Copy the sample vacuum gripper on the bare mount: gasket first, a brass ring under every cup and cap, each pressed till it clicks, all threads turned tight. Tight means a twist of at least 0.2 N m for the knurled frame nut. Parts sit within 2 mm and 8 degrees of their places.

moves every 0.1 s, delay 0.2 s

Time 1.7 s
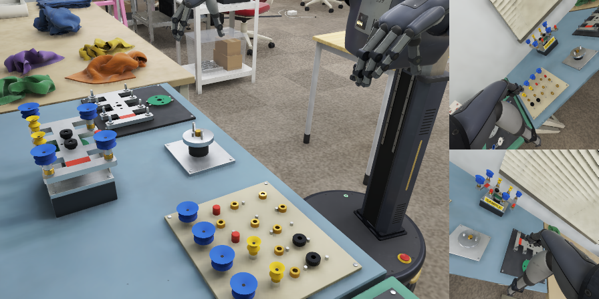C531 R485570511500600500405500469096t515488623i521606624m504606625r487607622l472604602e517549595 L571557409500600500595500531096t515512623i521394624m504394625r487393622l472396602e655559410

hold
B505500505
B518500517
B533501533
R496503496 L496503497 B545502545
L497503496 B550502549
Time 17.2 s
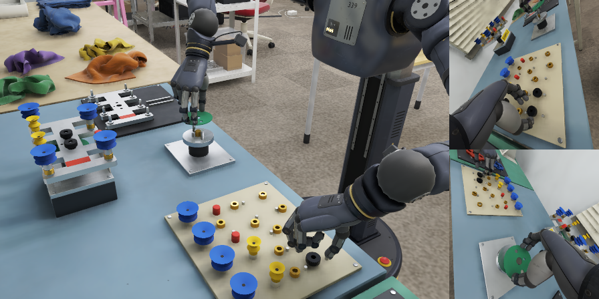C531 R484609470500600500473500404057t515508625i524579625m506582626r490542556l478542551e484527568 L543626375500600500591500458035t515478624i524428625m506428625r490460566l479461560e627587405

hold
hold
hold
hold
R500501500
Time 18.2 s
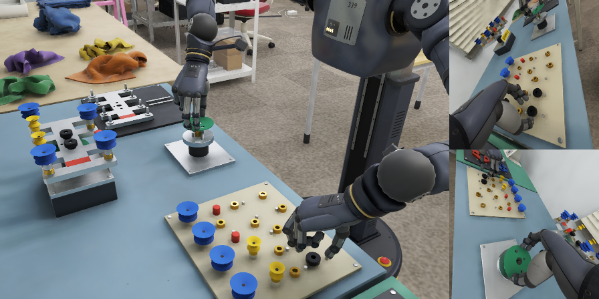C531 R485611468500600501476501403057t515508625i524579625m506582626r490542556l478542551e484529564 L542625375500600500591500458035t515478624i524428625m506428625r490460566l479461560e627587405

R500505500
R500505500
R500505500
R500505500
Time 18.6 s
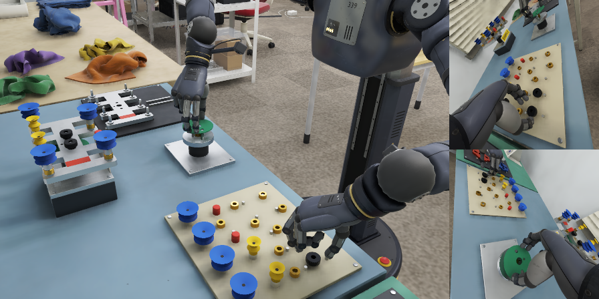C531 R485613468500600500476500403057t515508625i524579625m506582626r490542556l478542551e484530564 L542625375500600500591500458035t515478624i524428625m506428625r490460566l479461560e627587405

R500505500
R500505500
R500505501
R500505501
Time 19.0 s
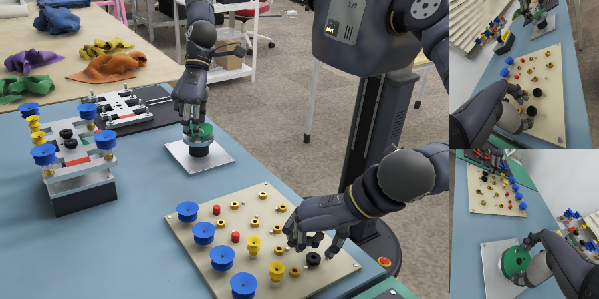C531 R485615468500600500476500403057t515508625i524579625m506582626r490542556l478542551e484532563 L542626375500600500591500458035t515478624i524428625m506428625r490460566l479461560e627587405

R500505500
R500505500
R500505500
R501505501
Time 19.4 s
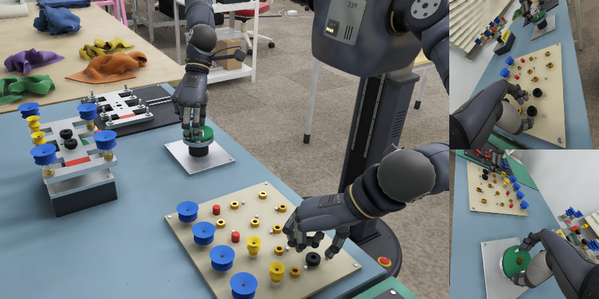C531 R485617468500600500476500403057t515508624i524579625m506582626r490542556l478542551e483533563 L542626375500600500591500458035t515478624i524428625m506428625r490460566l479461560e627587405

R501504501
hold
R500501500
R500501500
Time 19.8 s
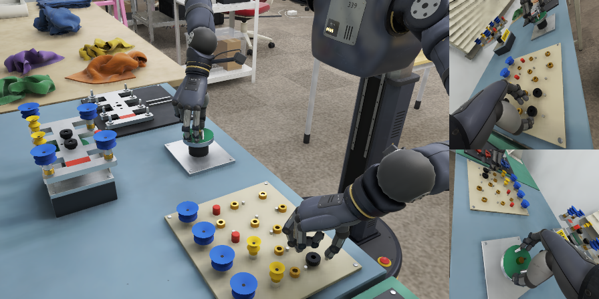C531 R485619468500600500476500403057t514508624i524579625m506582625r490542556l478542551e483534563 L542625375500600500591500458035t515478624i524428625m506428625r490460566l479461560e627587405

hold
Rt501511500i499496500m501495499r500501500l500499501
Rt501502501i499505501m501504500r500499502l501498502
Rt501491501i500516501m501513500r500499505l501499505
Rt500486500i500518500m500516500r500498509l501498505
Rt500485499i500516499r500499507
Rt500490498i500506499l500500502
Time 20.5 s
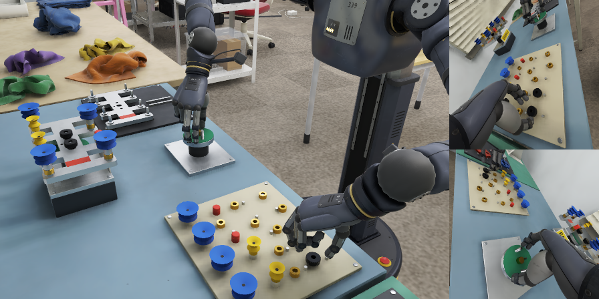C531 R485619468500600500476500403070t515505626i524590627m507590626r490541560l479540554e483534563 L542625375500600500591500458035t515478624i524428625m506428625r490460566l479461560e627587405

R500497500t500498499i500501500l500500502
R500493500t500502500i500499500r500500501
R499489501l500500502
R496484504
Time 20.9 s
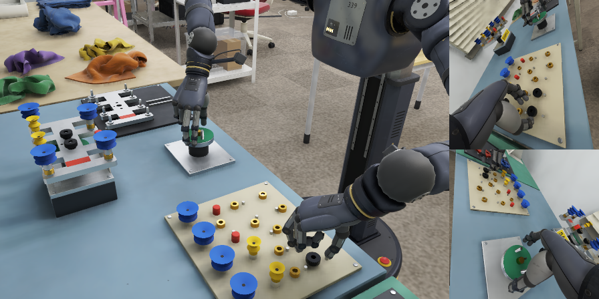C531 R485619468500600500476500403090t515493624i524599626m506598625r490540566l479539558e483534563 L542626375500600500591500458035t515478624i524428625m506428625r490460566l479461560e627587405

R488484511500502500500
R477486522500505500500e499491525
R467491531500508500500e499493530
R463495535500511499500e499497532
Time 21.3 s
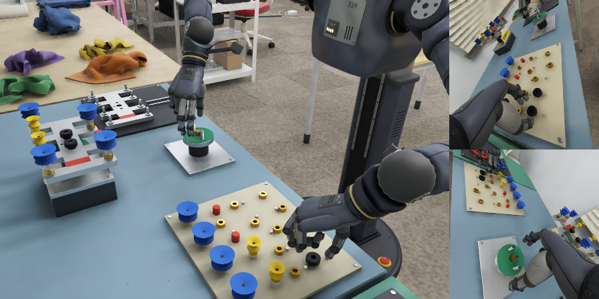C531 R481612471500600500474500404088t515495624i524598626m506598625r490540566l478540559e483531566 L543626375500600500591500458035t515478624i524428625m506428625r490460566l479461560e627587405

R462498536500513500500e500499531
R462500536500515500500e501501531
R462500535500516500500e500511531
R461501535501516500500e500514528
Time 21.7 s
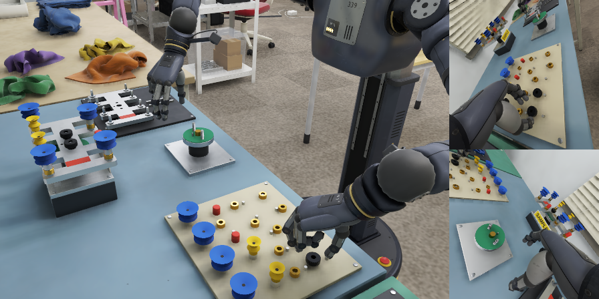C531 R465610486500600500457500410088t515495624i524598626m506598625r490540566l478540559e483529580 L542626375500600500591500458035t515478624i524428625m506428625r490460566l479461560e627587405

R461503536500516500500e502508524
R462504536500517500500
R462505535500516501500e502510519
R462506535500516500500e502514519
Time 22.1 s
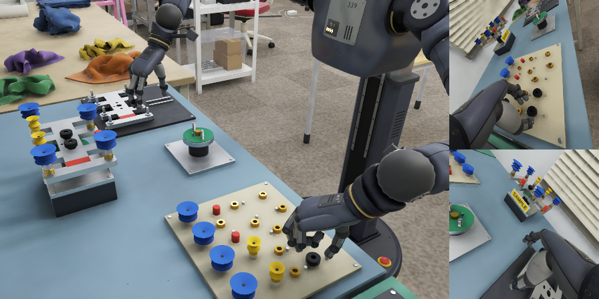C531 R449611502501600500437500423088t515495624i524598626m506598625r490540566l478540559e484533592 L542626375500600500591500458035t515478624i524428625m506428625r490460566l479461560e627587405

R462508536500515500500e502513516
R463508535501514500500
R466507531501511501500
R471507527500509501500
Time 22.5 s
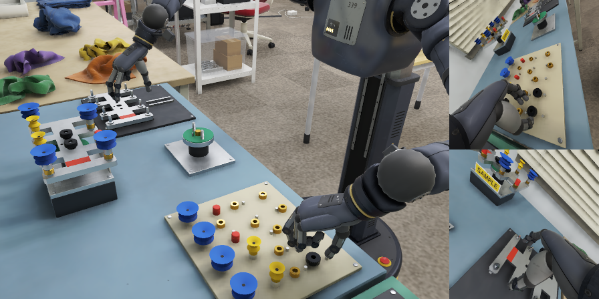C531 R432614518501600500420500440088t515495624i524598626m506598625r490540566l478540559e485538600 L542625375500600500591500458035t515478624i524428625m506428625r490460566l479461560e627587405

R478507521500506500500
R485509514500503500500
R492508507
R497504503
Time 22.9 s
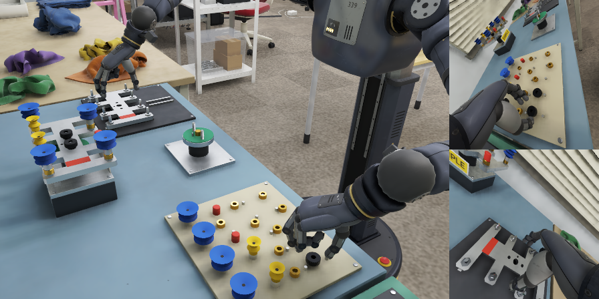C531 R421617528501600500414501449088t515495624i524598626m506598625r490540566l478540559e485541603 L542625375500600500591500458035t515478624i524428625m506428625r490460566l479461560e627587405

hold
hold
hold
hold
R500506498500500501500t500508500i500492500m500492500
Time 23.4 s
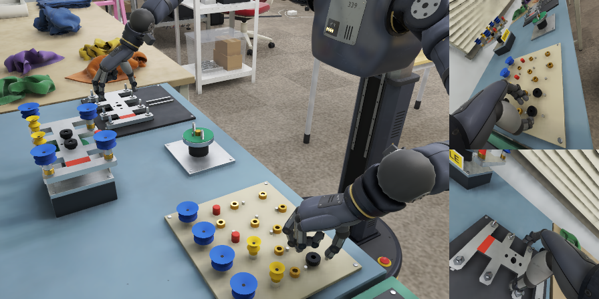C531 R420619530500600500414500450088t515495624i524598626m506598625r490540566l478540559e485542603 L542626375500600500591500458035t515478624i524428625m506428625r490460566l479461560e627587405

R500513497t500512500i500488500m500488500
R500518498500500501500t500511500i500489500m500489500
R499518499t500503500i500499500m500498500r500500499
R500517500t500501500i500498500m500498500r499500500
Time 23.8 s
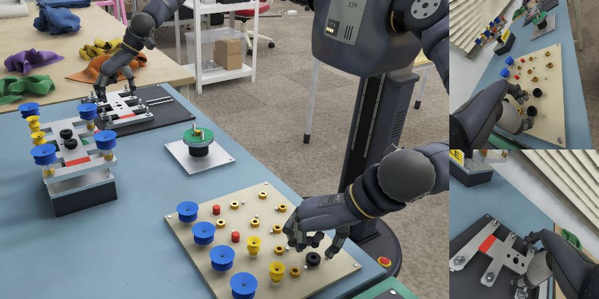C531 R419623529499600500414500450069t515505625i524589626m506589625r490540566l478540559e485543602 L542625375500600500591500458035t515478624i524428625m506428625r490460566l479461560e627587405

R501514500t500503500m500498500r500500499
R500508500t500508500i500495500m500495500r500500498l501500498
Rt500501500i500499500m500499500r501500500l501499500
R500500501r500500501
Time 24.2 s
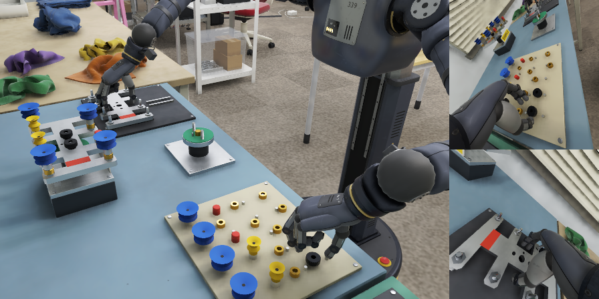C531 R419630529499600500414499450062t515508625i524585626m506585625r490540566l478540559e484547600 L542625375500600500591500458035t515478624i524428625m506428625r490460566l479461560e627587405

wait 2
R500500500
Rt500504500i500496500m500495500
hold
Rt500504500i500496500m500495500
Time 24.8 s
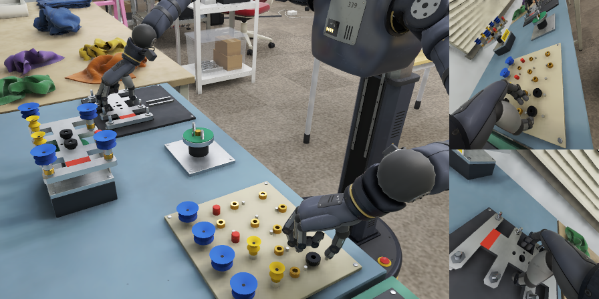C531 R419630529499600500414499450061t515509625i524585626m506585625r490540566l479539559e484547600 L542625375500600500591500458035t515478624i524428625m506428625r490460566l479461560e627587405

Rt500504500i500495500m500495500
Rt500504500i500495500m500495500
Rt500504500i500495500m500495500
Rt500504500i500494500m500499500
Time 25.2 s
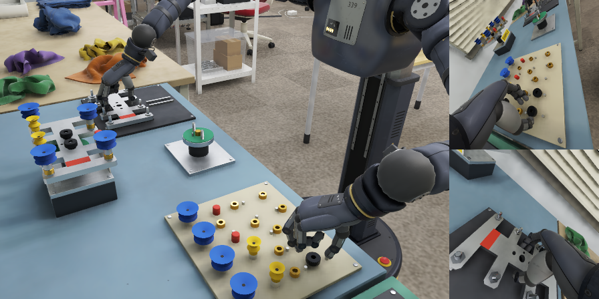C531 R419630529499600500414499450051t515513625i524579626m506579626r490540566l479539559e484547600 L542625375500600500591500458035t515478624i524428625m506428625r490460566l479461560e627587405

Rt500504500i500499500
Rt500500499i500499500m500499500
Rt501513498i499492499m500492498r500500499l500501499
Rt502526494i499485497m500486496r500500497l500500498
Rt503535490i498480495m500481494l501500497
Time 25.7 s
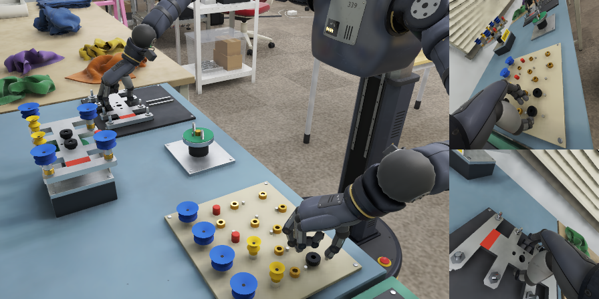C531 R419630529499600500414499450044t515517624i524576626m506576626r490540566l479539559e484547600 L542625375500600500591500458035t515478624i524428625m506428625r490460566l479461560e627587405

Rt503534489r500500497l501500497
Rt503535489i498480495m499481494r500500497
R501499500r500500497l500500498
R501497500r500500497l500500498
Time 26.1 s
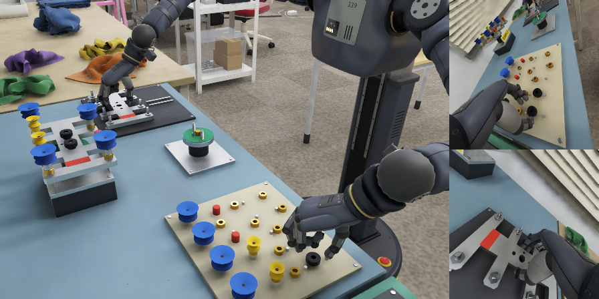C531 R419630529499600500414499450040t515520624i524574626m507574625r490540562l479539556e484547600 L542626375500600500591500458035t515478624i524428625m506428625r490460566l479461560e627587405

R500494500
R500491500t503535488r500501497l500501498
R500486499499500501500
R501482499
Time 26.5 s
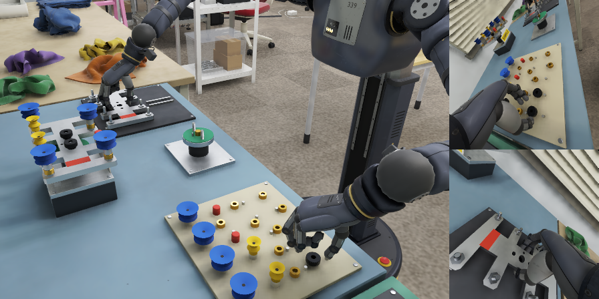C531 R419629529499600500414500450040t515519625i524574626m506574626r490540559l479539554e484547600 L542626375500600500591500458035t515478624i524428625m506428625r490460566l479461560e627587405

R506476495r500501499l500501499e502486503
R514474488
R523476479
R531480472r499501499l500501499
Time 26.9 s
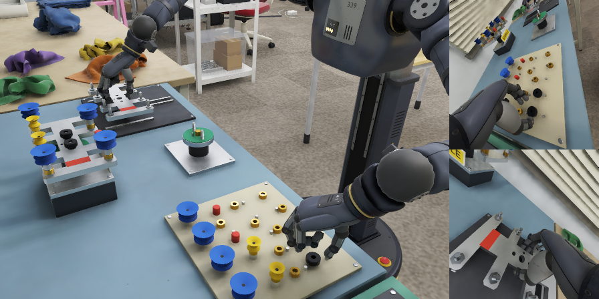C531 R421622528499600499414498450040t515519624i524574626m506574626r490541557l478541552e485544602 L542625375500600500591500458035t515478624i524428625m506428625r490460566l479461560e627587405

R536482467
R539485466
R540487466
R539488465e497490479
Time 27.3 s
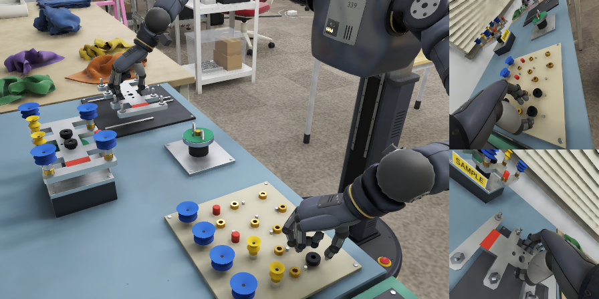C531 R434615515498600499414498450040t515519624i524574626m506574626r490542556l478542551e484539599 L542626375500600500591500458035t515478624i524428625m506428625r490460566l479461560e627587405

R539489465e497489475
R540490465e497492472
R540491465e498493470
R540493466e499494466
